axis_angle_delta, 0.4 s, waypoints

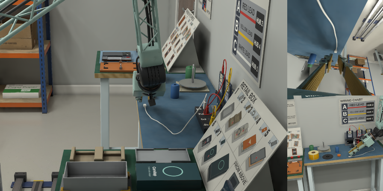R 597 672 48, 1 82 -58, -100 1 0, 26. Camera 446 -1165 738, 7 93 -35, 100 -7 2

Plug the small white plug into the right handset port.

position: 0.1 0.5 -2.0; rotation: -0.44 0.73 -0.51 0.3
